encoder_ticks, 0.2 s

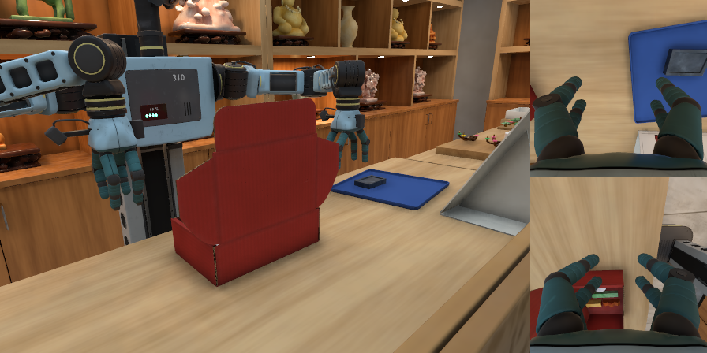R joints 83 58 -73 114 -89 102 55, 432 -225 151, 0 0 -100, -100 0 0, 50, tips 18 -33 131, 19 33 131, -19 33 131, -19 -33 131. L joints 75 75 -71 109 -92 95 125, 440 350 111, 0 -1 -100, -3 100 -1, 98, tips 18 57 131, 19 -57 131, -19 -57 131, -19 57 131. Torso joints 613. Base. Camera 1047 -365 342, -77 57 -28, 60 80 -4
2997,2709,1216,3344,1039,3205,2676,50,18,-33,131,19,33,131,-19,33,131,-19,-33,131,2902,2897,1241,3284,1000,3130,3470,98,18,57,131,19,-57,131,-19,-57,131,-19,57,131,613,0,0,2048

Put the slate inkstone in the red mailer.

2998,2708,1215,3343,1038,3205,2677,50,18,-33,131,19,33,131,-19,33,131,-19,-33,131,2884,2985,1248,3246,1009,3112,3348,98,18,57,131,19,-57,131,-19,-57,131,-19,57,131,613,0,0,2048
